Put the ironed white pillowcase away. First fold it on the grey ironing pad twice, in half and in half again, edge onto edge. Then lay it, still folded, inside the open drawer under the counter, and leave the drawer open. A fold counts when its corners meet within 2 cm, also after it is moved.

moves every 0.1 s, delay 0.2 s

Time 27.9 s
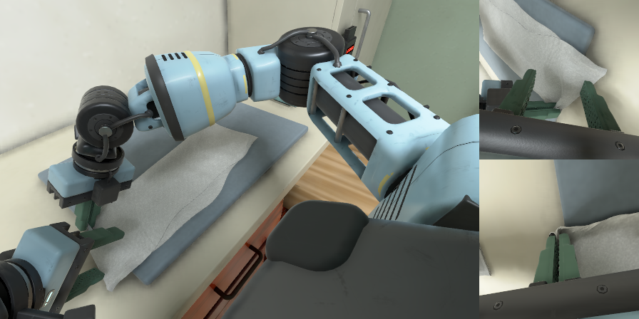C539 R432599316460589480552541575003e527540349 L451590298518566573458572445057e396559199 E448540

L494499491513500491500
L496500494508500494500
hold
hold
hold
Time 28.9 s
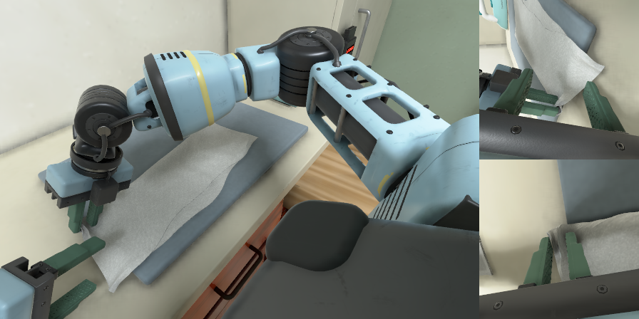C539 R431598315459589479552541575024e526540349 L449590295526547584470587461064e394572183 E448540

R511477510 L503500505490500508487
R522475521502500498497 L506500507487500510500
R532483530504500496494 L507501508486500510493
R538491535505500494500e533497505 L506502508486500510500
R540496538505500494496e534500504 L506502509487500510493
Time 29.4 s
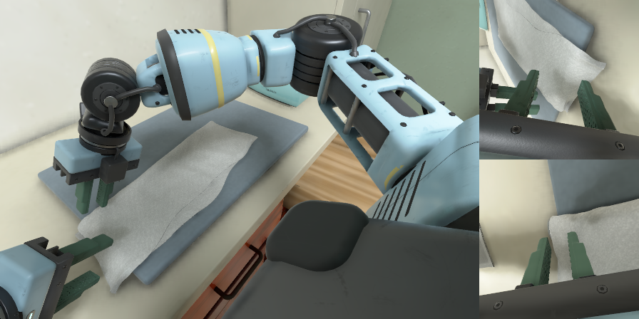C539 R438590322462591482553538576019e532536349 L450590297520562576461576448044e394563191 E448540

R541498539506501494500e535501503 L506502509488500510500
R542498539506501493496e532500501 L506501509488500510493
R542500539506500493500e530502500 L506500509487500510500
R541502539506500493500e529504499 L506502508487500510493
R540502539505501494500e529504498 L505502509488500510500
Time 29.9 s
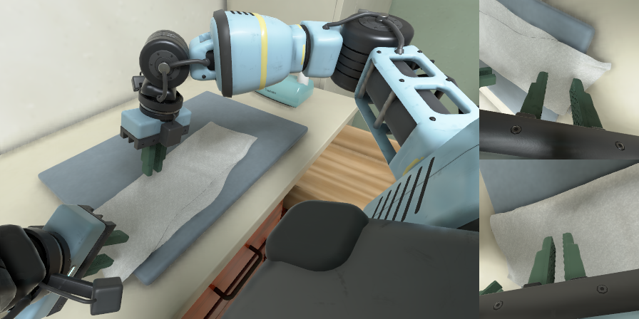C539 R459588342472596492557524578011e550535351 L454591302507581559449553433029e400550208 E448540

R541506538504501495497e529506497 L504505508488500509494
R540508539503500496500e528506496 L503505508489500509500
R539511539502500496500e525508496 L503508507489500509494
R538512538502500496500e522510496 L502508508489500508500
R538513537502500496500 L502508508490500508497
